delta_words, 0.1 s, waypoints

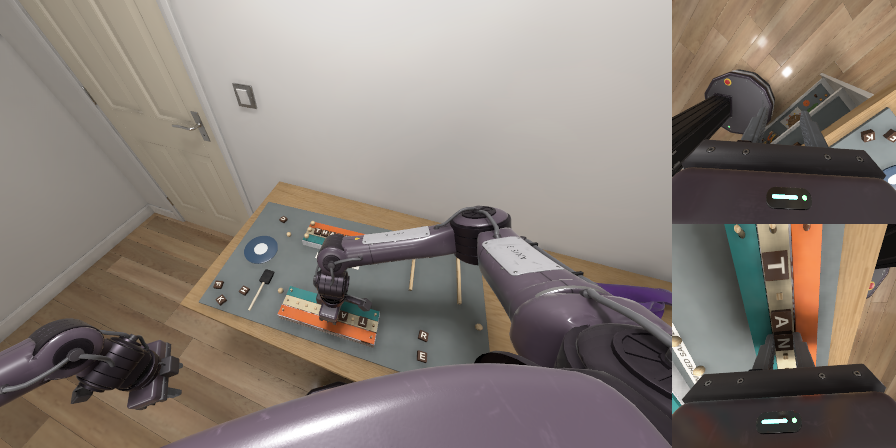R -5 716 247, 1 100 0, -28 0 -96, 25. L -383 666 71, -1 100 -1, -35 1 94, 47. Base. Head -14 50. Camera 1576, 0 77 64, 100 0 0

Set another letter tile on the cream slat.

R down 1 open 10 L right 0 ccw 1 B500500501 E503500
